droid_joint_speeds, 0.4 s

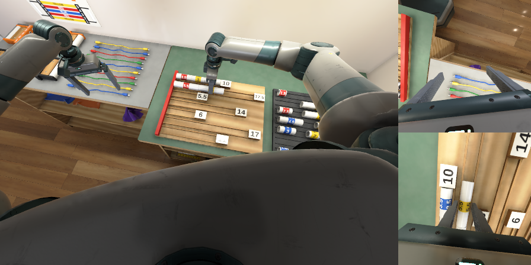R joints 62 32 -83 85 67 -80 -13, 632 -191 841, 0 0 -100, -92 39 0, 42. L joints 62 45 -66 89 70 -92 39, 649 329 947, 0 0 -100, 0 100 0, 128. Torso joints 832. Base. Head -12 68. Camera 113 -11 1532, 37 -8 -93, -21 -98 0

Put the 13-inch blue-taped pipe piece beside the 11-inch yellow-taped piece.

[0.04, 0.43, 0.01, 0.64, 0.06, -0.10, 0.18, 0.67, 0.00, 0.00, 0.00, 0.00, 0.00, 0.00, 0.00, 0.00, 0.003, 0.000, 0.000, 0.000, 0.00, 0.00]
